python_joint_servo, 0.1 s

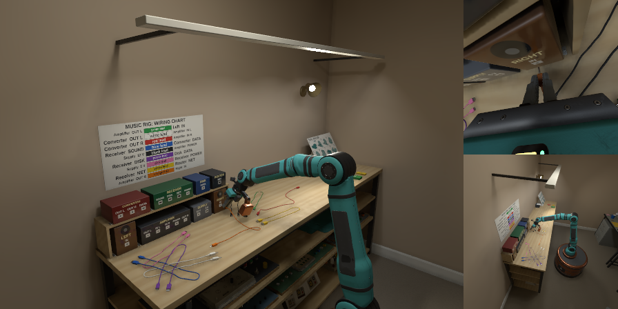R joints 15 9 104 26 38 162, 829 -142 50, 57 13 -81, -16 -95 -26, 10. Camera -100 1122 733, 55 -80 -24, -82 -57 -1
arm.servo_j([0.260, 0.153, 1.809, 0.459, 0.655, 2.833])
arm.gripper.move(0.010)

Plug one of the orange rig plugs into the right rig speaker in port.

arm.servo_j([0.259, 0.159, 1.801, 0.458, 0.656, 2.835])
arm.gripper.move(0.000)
